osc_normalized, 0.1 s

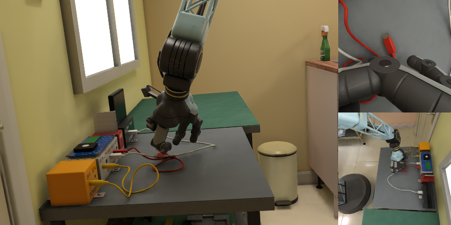R 800 -144 847, 5 -51 -86, -80 -53 27, 18, tips 0 -11 166, 30 -54 61, 0 31 179, -30 72 178. Camera 1006 782 1126, -22 -96 -20, -97 24 -10

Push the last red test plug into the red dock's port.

[0.019, -0.014, -0.020, 0.018, -0.012, 0.084, 0.76, 0.000, 0.000, 0.000, 0.000, 0.000, 0.000, 0.000, 0.000, 0.000, 0.000, 0.000, 0.000]
